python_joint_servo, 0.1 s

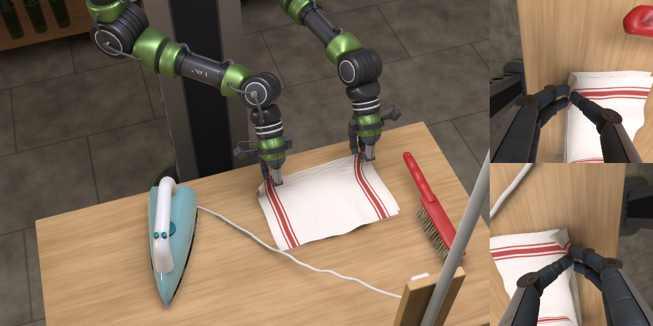R joints -50 -1 86 -34 -61 -120, 393 64 52, 1 0 -100, -100 0 -1, 0, tips 0 -6 144, 12 6 146, -12 7 145. L joints 16 -19 103 14 -46 158, 392 288 50, 0 0 -100, 100 0 0, 0, tips 0 5 146, 12 -11 146, -12 -10 147. Torso joints 813. Camera 1277 -198 1299, -60 13 -79, 28 96 -5
right.servo_j([-0.868, -0.011, 1.502, -0.597, -1.071, -2.097])
right.gripper.move(0.000)
right.move_thumb(0.000, -0.006, 0.144)
right.move_index(0.012, 0.006, 0.146)
right.move_middle(-0.012, 0.007, 0.145)
left.servo_j([0.271, -0.329, 1.793, 0.246, -0.803, 2.757])
left.gripper.move(0.000)
left.move_thumb(0.000, 0.005, 0.146)
left.move_index(0.012, -0.011, 0.146)
left.move_middle(-0.012, -0.010, 0.147)
torso.move(0.813)

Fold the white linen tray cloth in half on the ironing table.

right.servo_j([-0.912, -0.046, 1.479, -0.630, -1.057, -2.020])
right.move_thumb(0.000, 0.021, 0.127)
right.move_index(0.012, -0.016, 0.134)
right.move_middle(-0.012, -0.012, 0.135)
left.servo_j([0.305, -0.377, 1.769, 0.286, -0.736, 2.682])
left.move_thumb(0.000, -0.026, 0.125)
left.move_index(0.012, 0.012, 0.134)
left.move_middle(-0.012, 0.015, 0.134)
